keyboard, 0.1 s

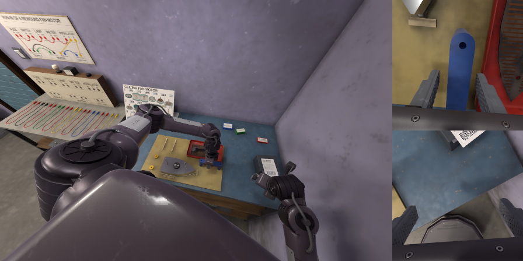R 305 600 169, 20 94 28, 81 0 -59, 110. L 79 768 357, 0 100 0, 21 0 98, 48. Head 36 51. Camera 837, 0 78 63, 100 0 0

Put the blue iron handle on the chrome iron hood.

L> x40
